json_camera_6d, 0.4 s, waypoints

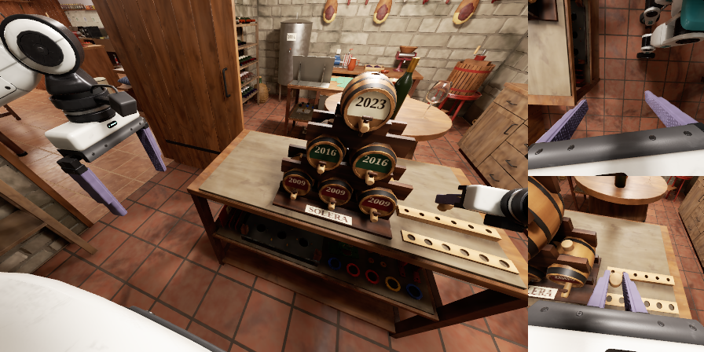R 491 66 466, 25 8 97, 94 23 -26, 27. L -280 22 403, 0 74 67, -17 66 -73, 128. Base. Head 20 42. Camera 554, 0 -74 -67
{"right": {"position": [0.491, 0.066, 0.466], "rotation": [0.246, -0.969, 0.018, 0.937, 0.233, -0.260], "gripper": 0.027}, "left": {"position": [-0.280, 0.022, 0.403], "rotation": [0.985, 0.116, -0.130, -0.174, 0.662, -0.729], "gripper": 0.128}, "base": [0.000, 0.000, 0.000], "head": [0.349, 0.734]}

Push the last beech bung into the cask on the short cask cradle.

{"right": {"position": [0.449, -0.054, 0.401], "rotation": [0.246, -0.969, 0.019, 0.937, 0.233, -0.261], "gripper": 0.000}, "left": {"position": [-0.280, 0.021, 0.403], "rotation": [0.985, 0.115, -0.130, -0.174, 0.663, -0.728], "gripper": 0.128}, "base": [0.000, 0.000, 0.000], "head": [0.349, 0.734]}
